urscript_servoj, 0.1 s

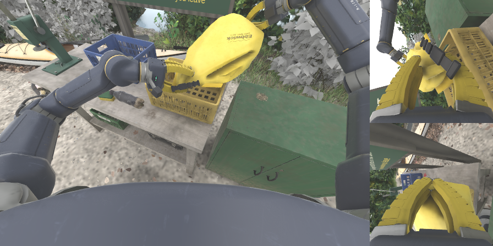R joints 85 42 -61 74 -113 74 -131, 828 -274 1245, 61 49 -62, -37 -52 -77, 0. L joints 60 43 -55 130 -119 50 -92, 501 2 1170, 26 -91 -33, -18 29 -94, 44. Camera 91 2 1473, 56 2 -83, 3 -100 0
servoj([1.4873, 0.7306, -1.0601, 1.2843, -1.9751, 1.2943, -2.2911]) # right
rq_move(255) # right
servoj([1.0429, 0.7564, -0.9672, 2.2761, -2.0695, 0.8685, -1.6005]) # left
rq_move(153) # left

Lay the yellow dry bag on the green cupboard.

servoj([1.4879, 0.7275, -1.0580, 1.2967, -1.9654, 1.3049, -2.2743]) # right
servoj([1.0610, 0.7408, -0.9764, 2.2550, -2.0520, 0.8815, -1.6144]) # left
rq_move(172) # left
